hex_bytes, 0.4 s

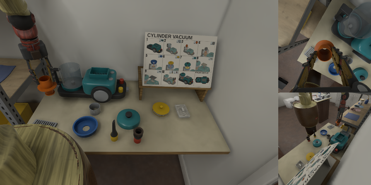R -428 482 622, -1 100 0, 79 1 62, 52. Camera 703, 5 65 76, 100 -8 0

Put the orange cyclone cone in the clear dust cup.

9EDAAE4B38017F7897AD1
